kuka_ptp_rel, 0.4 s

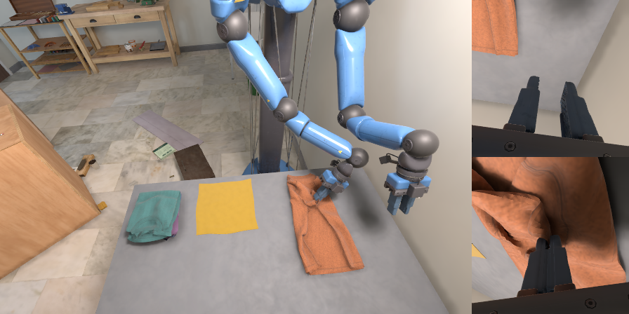R joints -48 37 44 -28 -98 53, 490 81 835, 16 -51 -85, 14 86 -49, 3. L joints 3 29 92 1 -101 -3, 655 243 1001, 34 0 -94, 1 100 0, 28. Torso joints 715. Base. Camera 966 -244 1643, -68 0 -73, 7 100 -6

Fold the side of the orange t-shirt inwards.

R: PTP_REL {A1 0.94, A2 -3.76, A3 8.30, A4 0.85, A5 -2.14, A6 -2.44}
R: GRIP(27.8)
